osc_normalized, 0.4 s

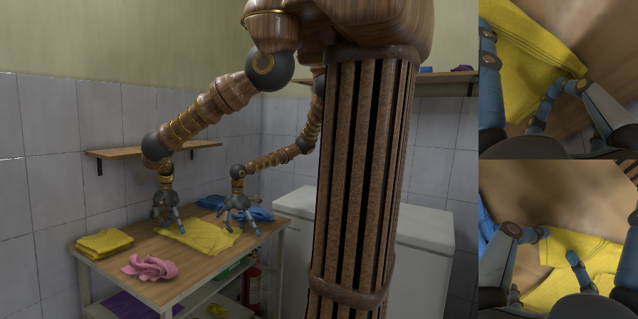R 471 -176 20, 0 0 -100, 19 98 0, 49, tips 0 -34 179, 146 0 157, 0 34 178, -146 0 158. L 754 26 32, 4 0 -100, 10 100 0, 0, tips 0 7 178, 132 0 169, 0 -9 180, -135 0 167. Base. Camera -284 890 592, 57 -81 -17, -82 -58 3

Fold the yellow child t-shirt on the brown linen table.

[0.000, 0.000, 0.000, 0.000, 0.000, 0.000, 0.50, 0.000, 0.000, 0.000, 0.000, 0.000, 0.000, 0.000, 0.000, 0.000, 0.000, 0.000, 0.000, -0.017, 0.019, 0.037, 0.000, 0.000, 0.000, 0.50, 0.000, 0.182, 0.011, 0.061, 0.000, -0.053, 0.000, -0.198, 0.018, -0.037, -0.002, -0.033, 0.000, 0.000, 0.000]
